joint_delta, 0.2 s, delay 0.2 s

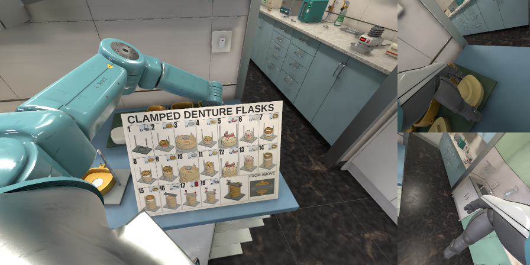R joints 78 109 -20 112 112 -100 15, 251 -468 434, 0 0 -100, 100 1 0, 96, tips 15 -12 123, 21 106 124, 4 106 125. L joints 97 43 -124 77 56 -48 86, 607 370 31, 0 0 -100, -87 -49 0, 92, tips 15 7 124, 24 -100 125, 6 -100 125. Torso joints 377. Base. Head 40 44. Camera 109 53 528, 55 46 -70, 64 -77 0

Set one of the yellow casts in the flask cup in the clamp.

R500500499500500500500500t500500500 L500500500501498499502491t500495500i500505500m500505500 B500500500
